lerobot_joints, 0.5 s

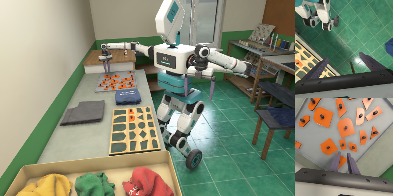R joints 81 100 -78 67 -89 94 -119, 257 -727 869, 1 1 -100, 100 -7 1, 27. L joints 161 84 -131 112 -72 115 -129, 320 430 1014, 0 0 -100, -35 94 0, 128. Torso joints 274. Base. Camera 1172 1007 1529, -56 -69 -46, -76 65 -4
{"right_j1.pos": 81.2, "right_j2.pos": 100.1, "right_j3.pos": -77.9, "right_j4.pos": 66.7, "right_j5.pos": -89.1, "right_j6.pos": 93.9, "right_j7.pos": -119.1, "right_grip.pos": 21, "left_j1.pos": 161.2, "left_j2.pos": 83.9, "left_j3.pos": -130.9, "left_j4.pos": 112.3, "left_j5.pos": -71.8, "left_j6.pos": 115.2, "left_j7.pos": -129.4, "left_grip.pos": 100, "t1.pos": 274.0, "forward.pos": 0.0, "left.pos": 0.0, "turn_left.pos": 0.0}

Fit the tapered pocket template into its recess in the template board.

{"right_j1.pos": 77.0, "right_j2.pos": 92.4, "right_j3.pos": -81.6, "right_j4.pos": 42.0, "right_j5.pos": -86.3, "right_j6.pos": 87.2, "right_j7.pos": -133.9, "right_grip.pos": 21, "left_j1.pos": 161.2, "left_j2.pos": 83.9, "left_j3.pos": -130.9, "left_j4.pos": 112.3, "left_j5.pos": -71.8, "left_j6.pos": 115.2, "left_j7.pos": -129.4, "left_grip.pos": 100, "t1.pos": 274.0, "forward.pos": -0.3, "left.pos": 0.0, "turn_left.pos": 0.0}
